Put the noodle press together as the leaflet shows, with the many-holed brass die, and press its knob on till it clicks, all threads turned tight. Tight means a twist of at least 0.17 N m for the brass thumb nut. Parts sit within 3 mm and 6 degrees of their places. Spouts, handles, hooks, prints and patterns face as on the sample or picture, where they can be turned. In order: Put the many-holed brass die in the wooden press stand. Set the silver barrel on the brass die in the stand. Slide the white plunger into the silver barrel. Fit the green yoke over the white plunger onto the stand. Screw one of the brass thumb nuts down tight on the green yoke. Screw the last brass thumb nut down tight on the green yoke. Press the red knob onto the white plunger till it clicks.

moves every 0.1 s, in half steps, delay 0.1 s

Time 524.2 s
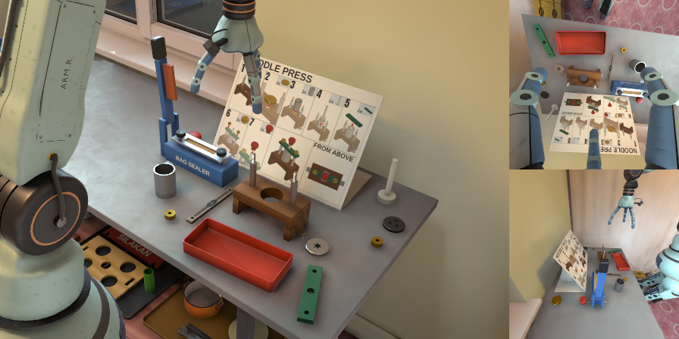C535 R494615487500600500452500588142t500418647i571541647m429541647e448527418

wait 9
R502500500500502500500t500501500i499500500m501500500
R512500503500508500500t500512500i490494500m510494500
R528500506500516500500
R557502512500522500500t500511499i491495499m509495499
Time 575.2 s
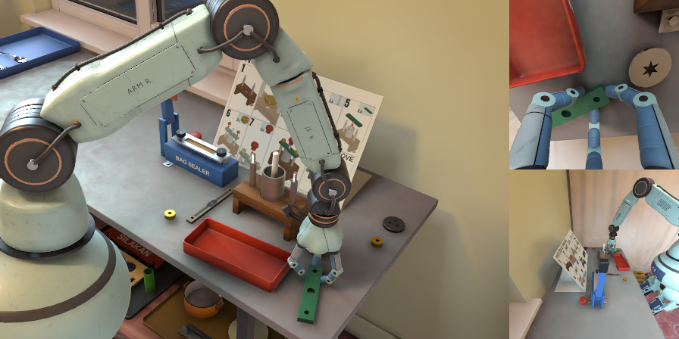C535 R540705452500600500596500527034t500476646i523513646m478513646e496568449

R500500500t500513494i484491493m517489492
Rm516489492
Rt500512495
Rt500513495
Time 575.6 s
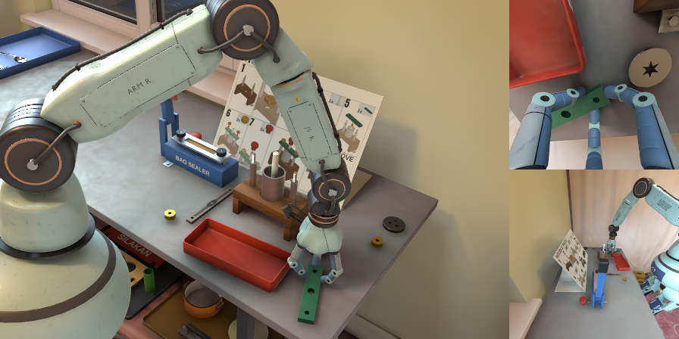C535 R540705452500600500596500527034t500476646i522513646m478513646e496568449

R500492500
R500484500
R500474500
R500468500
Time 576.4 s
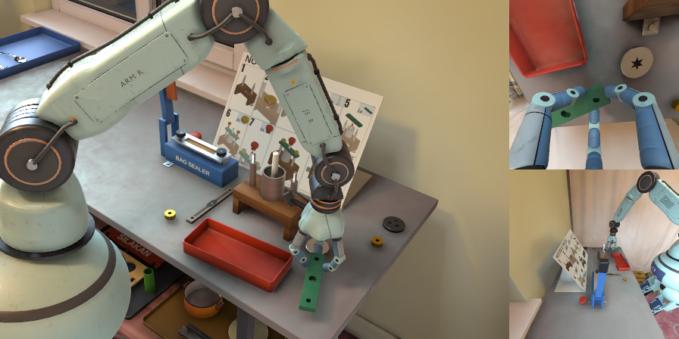C535 R540695452500600500596500527034t500476646i522513646m478513646e491561449

hold
hold
R496492504500490500500
R489482513500480500500
R478468524500476500500
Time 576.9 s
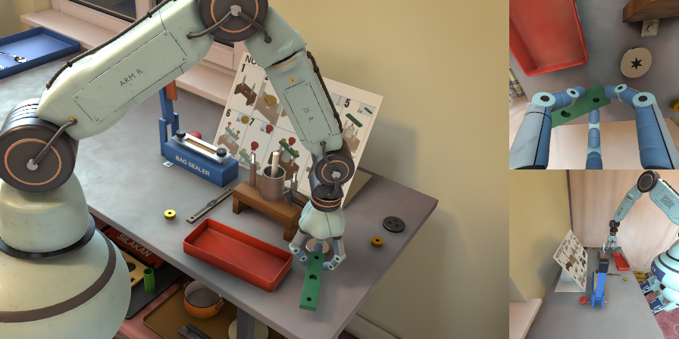C535 R539694452500600500595500532034t500476646i522513646m478513646e490559449

R466454532498472500500
R460440537498470500500
R457434543500468502500
R457434545500468502500t500514494i484491493m517488491
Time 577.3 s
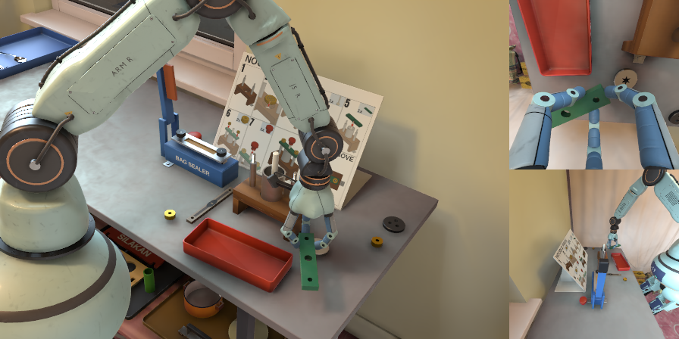C535 R532683460500600499586500552034t500476646i522513646m478513646e479549453

R457436547500466502500t500516493i481490491m519486490
R459436549500464502500t500518492i479489490m521485488
R459438551500464502500t500519491i478488489m523485487
R459440553500464502500i479488489
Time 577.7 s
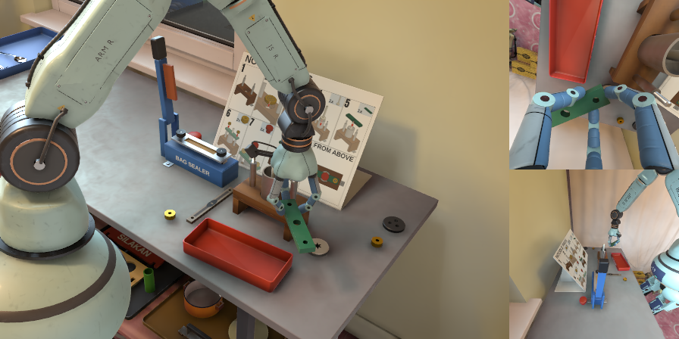C535 R522668470500600499569500572033t500476646i521513645m478512646e466539455

R462442557500464500500
R464444563500466500500
R464448567500466502500t500514495i487491494m517489492
R469454570500466502500t500514494i486491493m518489491
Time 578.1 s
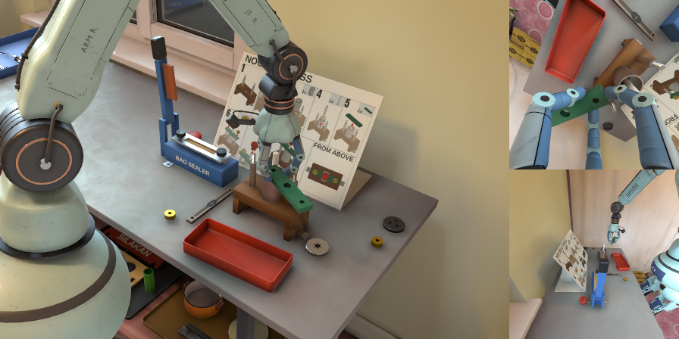C535 R513656483500600499547501588033t500476646i521513645m478512646e455534456

R473462576500468502500t500516493i483489492m520488490
R475472580500470502500t500515494i485491493m518489491
R479484578500472502500t500514494i487492494m516489492
R488500561500476500500
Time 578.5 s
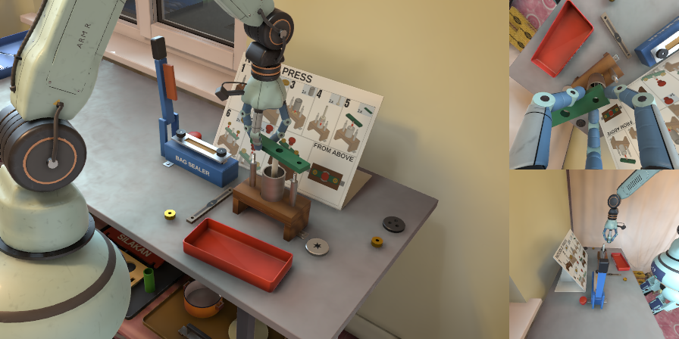C535 R507648500500600499525501597034t500476646i521512645m478512646e452534461

R495514538500482500500
R497522516500490502500
R500522504502496500500
R502514500
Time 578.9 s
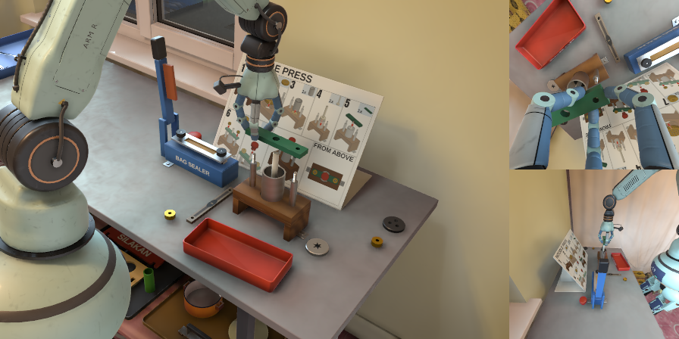C535 R506651507499600498513502599034t500476646i521513646m478512646e454536464

R500504500
hold
hold
R500510500498498500500
R498522500498496500500
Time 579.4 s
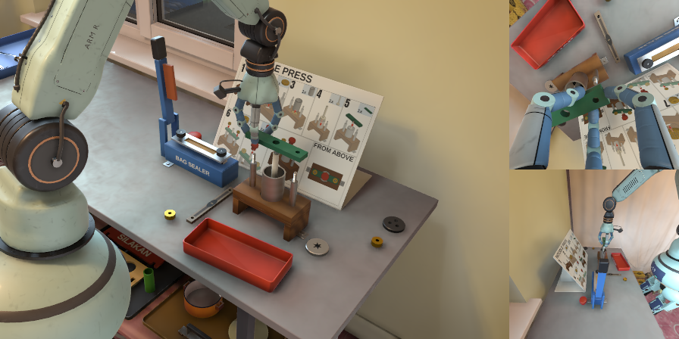C535 R506653507500600499513501599034t500476646i521513646m478512646e454537465

R500524500
R500520500
R500524498
R500530500
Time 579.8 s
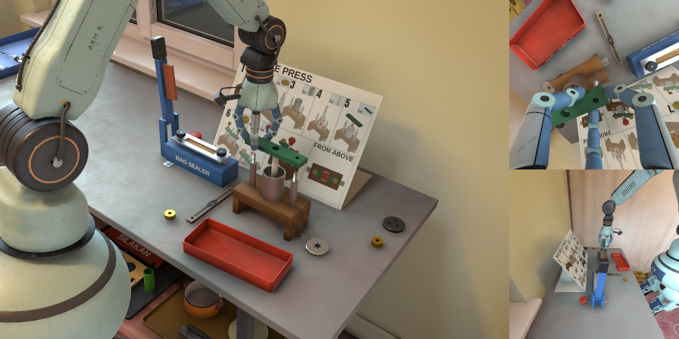C535 R506658507500600498511502599034t500476646i521513646m478512646e456539467

R500530500
R498526500
R498524500
R500528500
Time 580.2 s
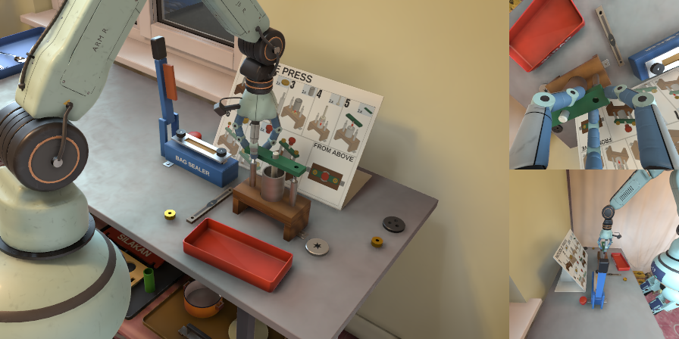C535 R506664507500600498511502599034t500476646i521513646m478512646e459541469

R500528500
R500524500
R500514500
Ri487491494
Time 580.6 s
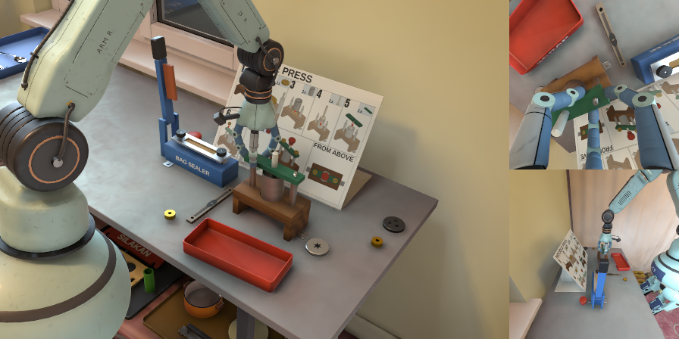C535 R506670507500600498511502599034t500476646i521513646m478512646e461544471

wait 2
Rt500507497i493495497m509494496
Rt500501500i499500500m501500500
Rt500498500i502501500m498501500
Rt500496500i503502500m496502500
Rt500492500i507504500m494503500
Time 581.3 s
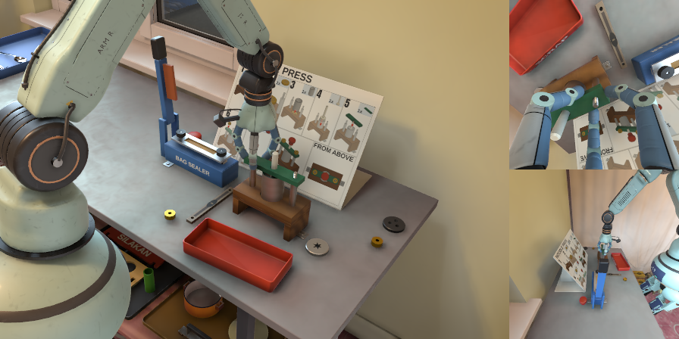C535 R506670507500600498511502599039t500473647i524514646m475513646e461543471

Rt500492500m494504500
Rt500495500i504502501m497503500
hold
hold
hold
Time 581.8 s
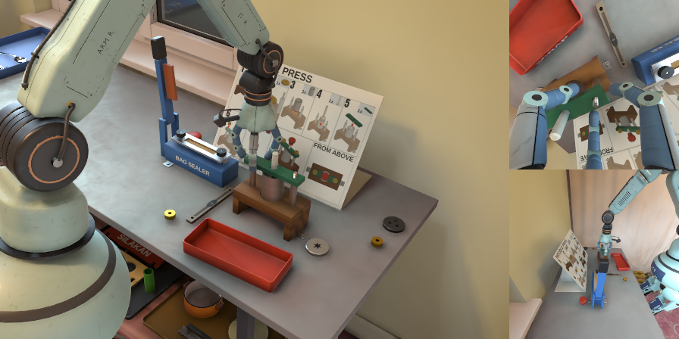C535 R506670507500600498511502599052t500466647i529517647m471517646e461543471

R500486500
R500468500
R498452500498498500500
R494442500498496500500t500505500i495497500m504498500
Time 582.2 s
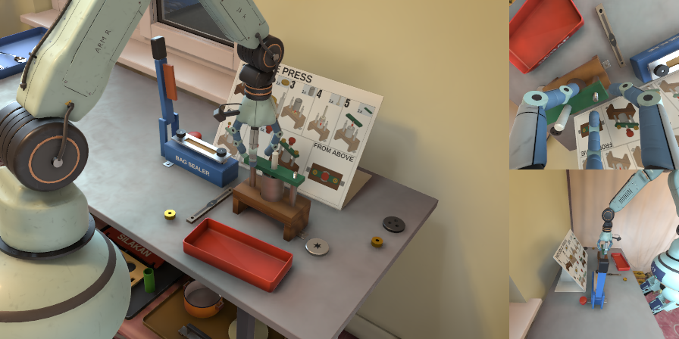C535 R506663507500600497511503599052t500466647i529517647m471517646e458541469

R468454500498490502500
R438476500496482502500t500505500m504498500
R418508497494476502500t500503499i496498499m503498499
R409534494494474504500t500508498i489494496m510494497
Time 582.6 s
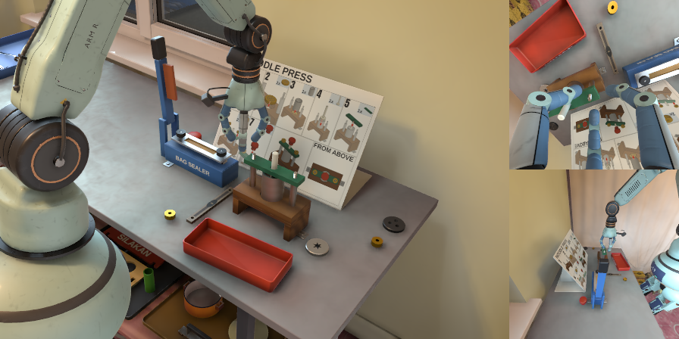C535 R494658507499600495498505600041t500471646i524514647m475515646e450535466

R413554488494472506500t500503499i496498498m503498499
R419564483494470506500t500507498i492496497m508495497
R425574481494470504500t500496501i506503502m496502502
R430578479494470506500
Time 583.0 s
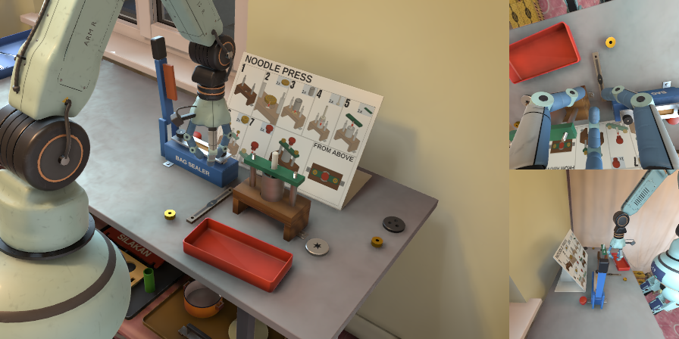C535 R476672503498599490476509597027t500477645i517510644m481511644e449537471

R432578474496472506500t500495502
R434576474496474506500i503502501
R438570478496476506500
R451558483496480504500
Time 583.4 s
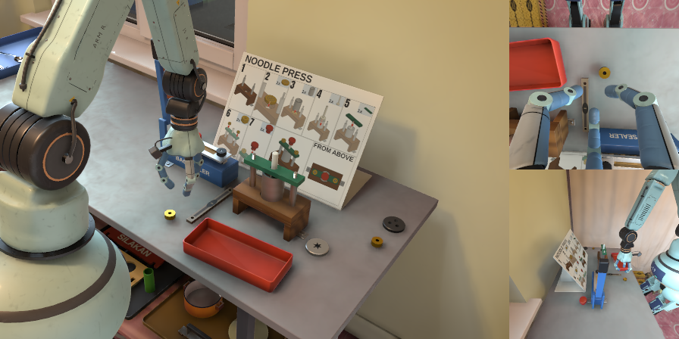C535 R461689498496599486457511590039t500472647i524514646m476514647e450545482

R471548490498488502500
R490534497500496502500
R500516500
R502504500
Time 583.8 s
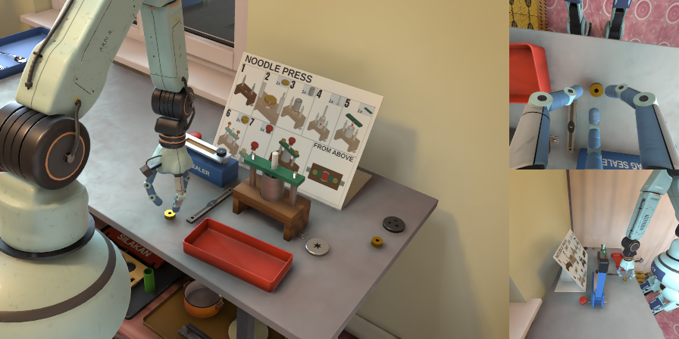C535 R458696497495599485452511587039t500472647i524514646m476514647e452550488

hold
hold
R496514500
R494528498t500505500i496498500m504498500
R496534498
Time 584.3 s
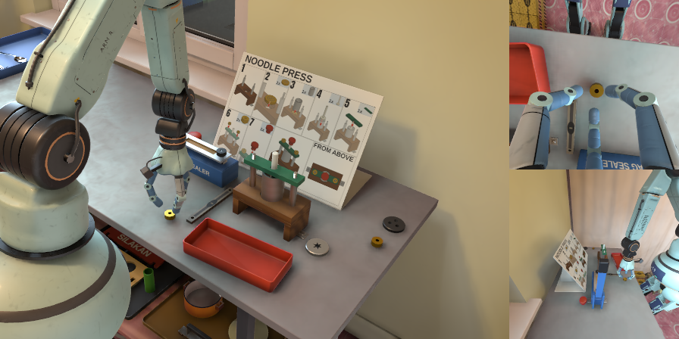C535 R457698497495599485452511587039t500472647i524514646m476514647e453553490

R498532498t500505500i496498500m504497500
R498520498t500505500i496498500m504497500
R500506500t500505500i496498500m504497500
Rt500505500i496497500m505498500
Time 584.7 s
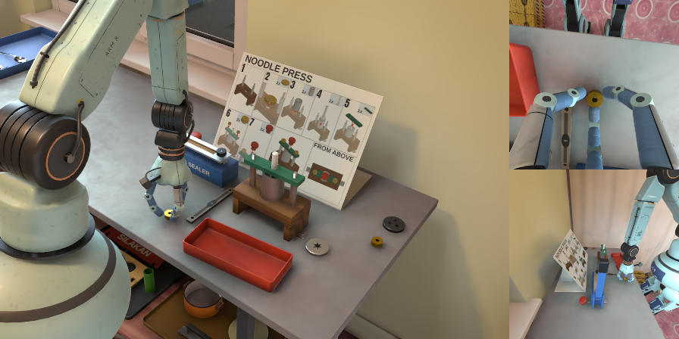C535 R457704496495599485452511587027t500479647i519511647m481510647e454557493

Rt500505500i496497500m505498500
Rt500503498i496498498m504498498
Rt500509496i488494494m511493494
R500498500t500514492i481489489m518489489
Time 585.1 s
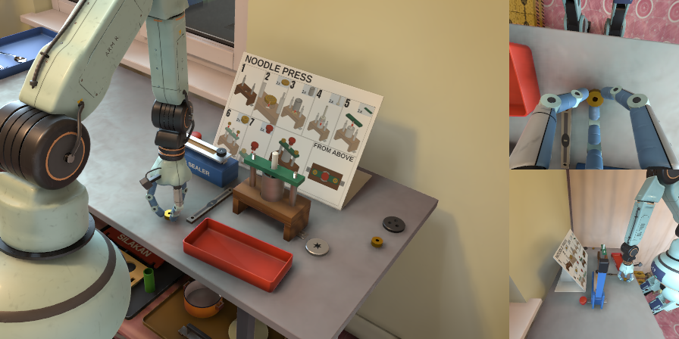C535 R457704496495599485452511587022t500482647i517510647m483509647e454557493

R500488500500498500500t500516492i480488488m520489488
R504474500500496500500
R518458503502482502500t500514493
R535444508504466504500
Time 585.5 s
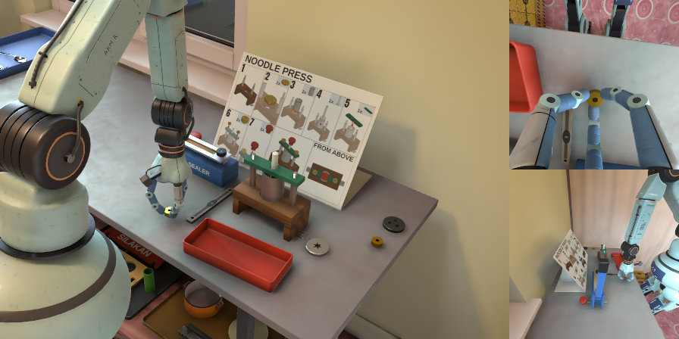C535 R457700497496599485449511585020t500483646i516510646m484508646e453552489

R553434511506458504500
R565426512508452505500
R571420513508446505500
R571422511506442504500
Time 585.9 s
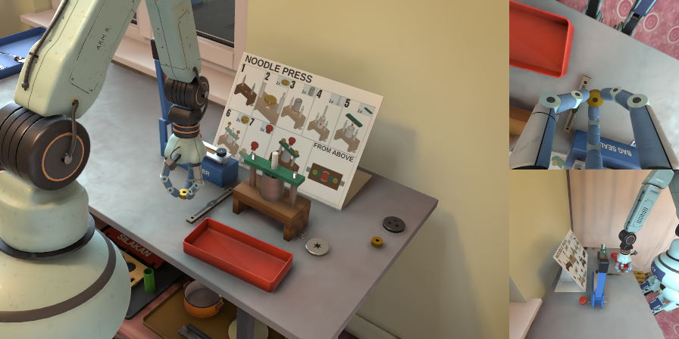C535 R470685499496599489423504564020t500483646i516510646m484508646e452542476

R573422513508438501500
R573424515508438501500
R575424517506438502500
R575428517506440502500
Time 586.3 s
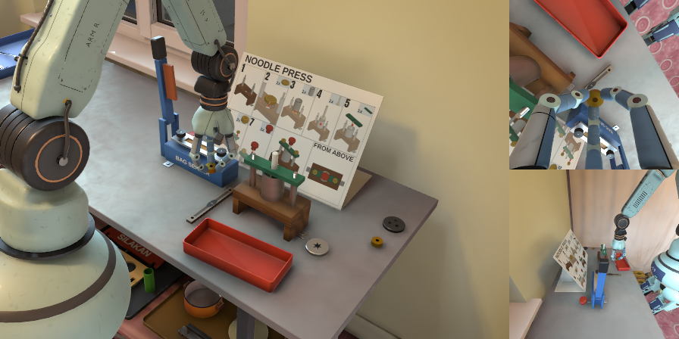C535 R485667502498600494403500524020t500483646i516510646m484508646e450536467

R578434521506444502500m520491488
R578444521506448500500
R563466518506452500500
R547488513504460498500
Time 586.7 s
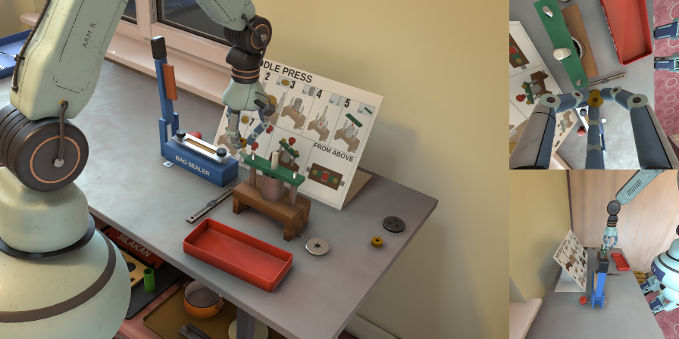C535 R502654506499600498402499483020t500483646i516510646m485508646e453536464

R524510506502476498500
R506522502
R500516500
hold
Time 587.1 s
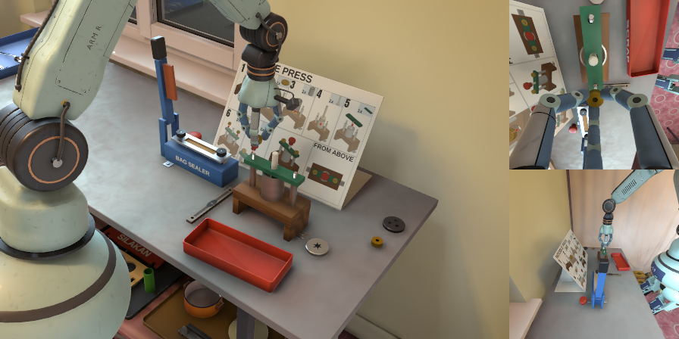C535 R506656508500600499405500468020t500483646i516510646m485508646e456538466

hold
hold
R496510500
R494520502
R494526502i480488488m519492489
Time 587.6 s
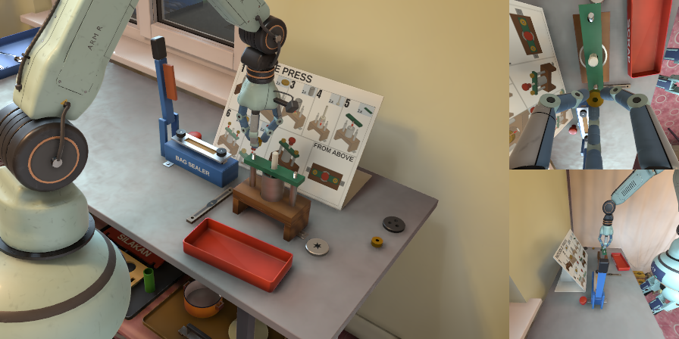C535 R506658508500600500405500468020t500483646i516510646m485508646e456539467

R498526500
R500524500
R500518500
hold
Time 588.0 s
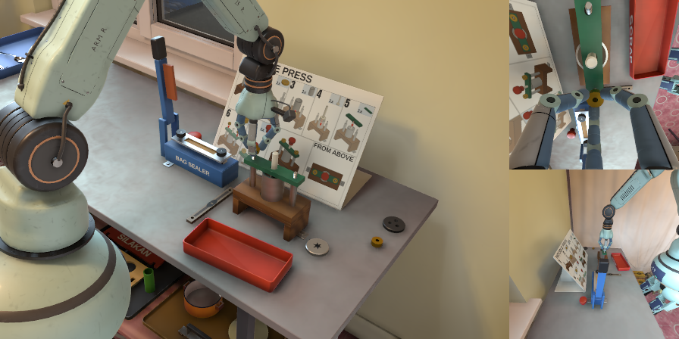C535 R506662508500600500405500468020t500483646i517509646m485509646e458540468

hold
hold
hold
hold
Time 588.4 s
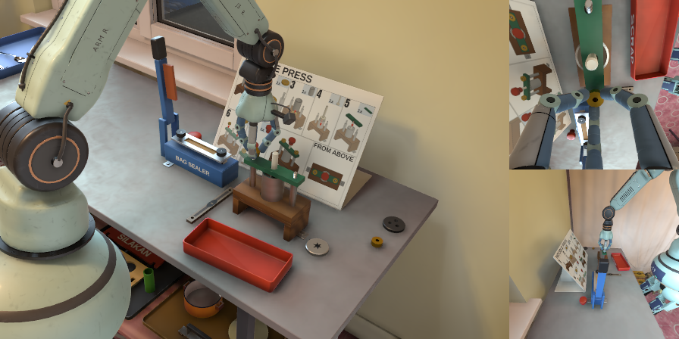C535 R506664508500600500405500468020t500483646i517509646m485509646e458541469

R498504500502516500500
R496508500502538500500
R496508500500568500500
R496504500500596500500
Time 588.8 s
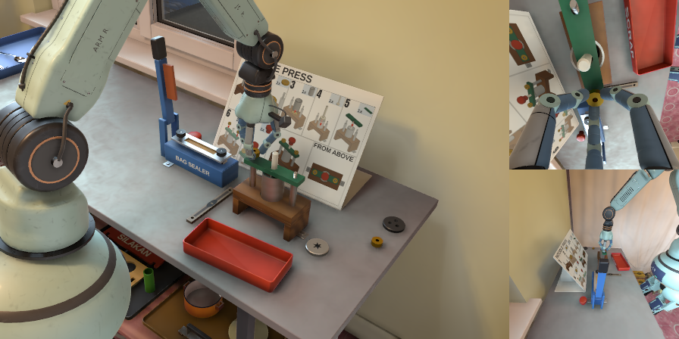C535 R506664508501600500400501496020t500483646i516509646m485509646e458541469

R496504500500608502500
R496504500500610502500
R496504500500612500500
R496504502500612500500
